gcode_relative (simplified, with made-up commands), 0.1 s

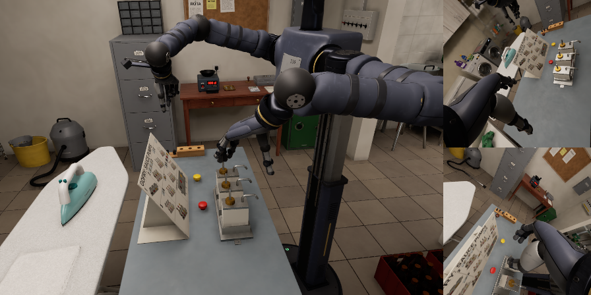R 558 -90 467, -1 0 -100, -25 -97 0, 42, tips 15 18 124, 24 75 125, 6 75 125, -10 40 66, -21 39 59. L 422 379 466, 0 0 -100, -57 82 0, 96, tips 15 12 123, 21 -106 124, 4 -106 125, -13 -107 122, -28 -104 102. Base. Camera 641 921 807, -25 -85 -46, -96 29 -2

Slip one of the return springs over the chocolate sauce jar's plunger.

T1 G91 G1 X0.0 Y0.0 Z0.0 A0.0 B0.0 C0.0 S41.6
M100 (base) 15.8 -0.3 -2.1
